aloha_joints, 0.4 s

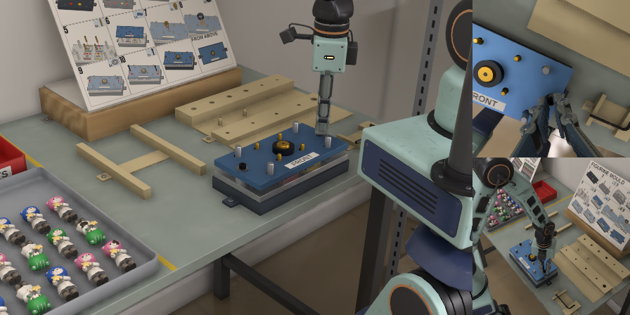R joints 1 23 10 136 -11 22 -37, 358 44 887, 1 0 -100, 82 -58 1, 10. Torso joints 386. Base. Camera -579 741 1436, 77 -42 -48, -47 -88 2
[0.022, 0.399, 0.173, 2.373, -0.187, 0.376, -0.642, 0.08, 0.386, 0.000, 0.000, 0.000]

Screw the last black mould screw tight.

[-0.187, 0.395, -0.057, 2.371, 0.067, 0.368, 0.053, 0.00, 0.386, 0.000, 0.000, 0.000]
